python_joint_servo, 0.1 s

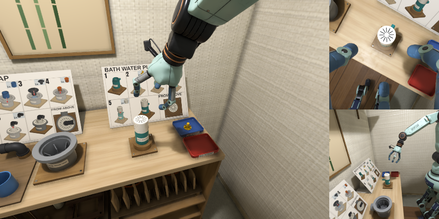R joints 14 -5 117 25 37 76, 458 -52 297, 47 12 -88, -23 -94 -25, 79, tips 0 -50 147, 40 23 147, -40 23 147. Torso joints 286. Base. Camera 64 162 550, 69 -45 -57, -53 -85 3
arm.servo_j([0.245, -0.081, 2.044, 0.441, 0.649, 1.330])
arm.gripper.move(0.079)
arm.move_thumb(0.000, -0.050, 0.147)
arm.move_index(0.040, 0.023, 0.147)
arm.move_middle(-0.040, 0.023, 0.147)
torso.move(0.286)
base.move(0.000, 0.000, 0.000)

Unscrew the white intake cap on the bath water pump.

arm.servo_j([0.165, 0.132, 1.849, 0.191, 0.743, 1.909])
arm.gripper.move(0.069)
arm.move_thumb(0.000, -0.048, 0.147)
arm.move_index(0.033, 0.019, 0.146)
arm.move_middle(-0.033, 0.019, 0.146)
